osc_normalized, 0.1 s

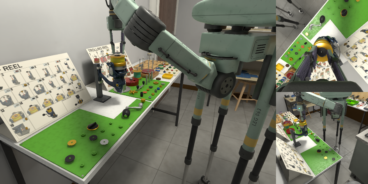R 471 -382 300, 0 0 -100, 98 -20 0, 30. Base. Camera 791 367 431, -46 -79 -41, -87 50 1

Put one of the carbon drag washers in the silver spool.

[-0.003, -0.021, -0.021, 0.000, 0.000, 0.000, 0.58, 0.000, 0.000, 0.000]
